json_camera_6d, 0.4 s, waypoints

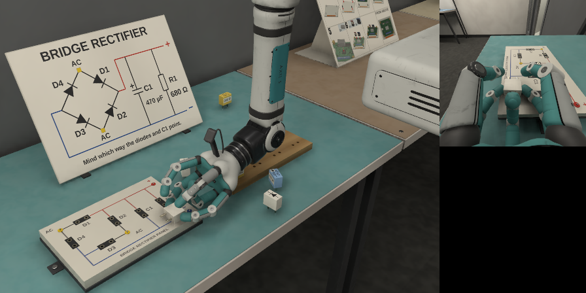R -81 116 914, -71 58 -40, -23 34 91, 38, tips 0 -37 146, 35 -11 147, 13 19 148, 12 -17 93, -23 -7 148. Camera 632, 1 -85 -53
{"arm": {"position": [-0.081, 0.116, 0.914], "rotation": [-0.668, -0.735, 0.112, -0.225, 0.344, 0.911], "gripper": 0.038, "thumb": [0.000, -0.037, 0.146], "index": [0.035, -0.011, 0.147], "middle": [0.013, 0.019, 0.148], "ring": [0.012, -0.017, 0.093], "little": [-0.023, -0.007, 0.148]}}

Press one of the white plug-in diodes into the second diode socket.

{"arm": {"position": [-0.095, 0.084, 0.892], "rotation": [-0.788, -0.609, 0.091, -0.226, 0.424, 0.877], "gripper": 0.023, "thumb": [0.000, -0.037, 0.146], "index": [0.035, -0.011, 0.147], "middle": [0.002, 0.011, 0.142], "ring": [0.012, -0.017, 0.093], "little": [-0.011, 0.001, 0.142]}}
